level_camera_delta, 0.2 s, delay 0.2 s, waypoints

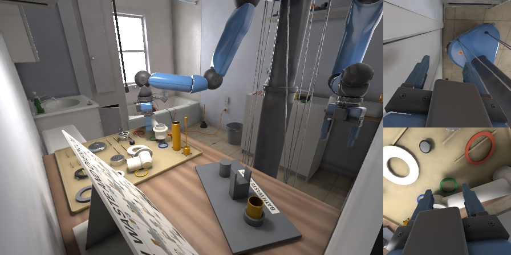R -213 338 820, 1 100 0, -23 0 97, 60. L 518 297 581, -6 99 -10, -54 5 84, 70. Base. Camera 1268, 0 39 92, 100 1 0

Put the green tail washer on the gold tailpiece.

R500535500499501501500 L500501499 B499500500
